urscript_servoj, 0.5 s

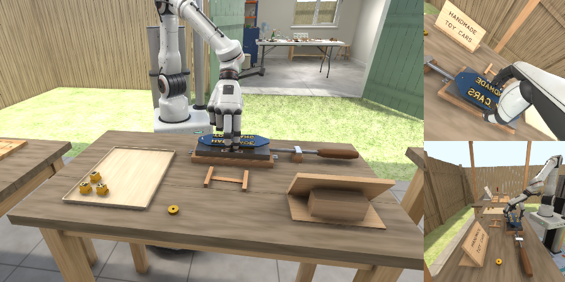R joints -29 -2 122 -57 47 66, 552 173 916, 3 0 -100, 94 -33 3, 77, tips 22 17 177, 34 115 178, 9 115 177, -14 61 79, -31 59 72. Torso joints 402. Base. Camera 1246 -40 1294, -86 17 -47, 20 98 -1
servoj([-0.5074, -0.0336, 2.1334, -0.9987, 0.8224, 1.1561])
rq_move(111)
set_thumb([0.022, 0.017, 0.177])
set_index([0.034, 0.115, 0.178])
set_middle([0.009, 0.115, 0.177])
set_ring([-0.014, 0.061, 0.079])
set_little([-0.031, 0.059, 0.072])
set_torso([0.402])
set_base([0.000, 0.000, 0.0000])

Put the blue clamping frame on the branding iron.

servoj([-0.5083, -0.0551, 2.1096, -0.9746, 0.8601, 1.1000])
rq_move(139)
set_thumb([0.022, 0.035, 0.175])
set_index([0.033, 0.105, 0.177])
set_middle([0.009, 0.106, 0.176])
set_ring([-0.015, 0.061, 0.079])
set_little([-0.030, 0.059, 0.073])
set_base([0.000, 0.000, -0.0001])
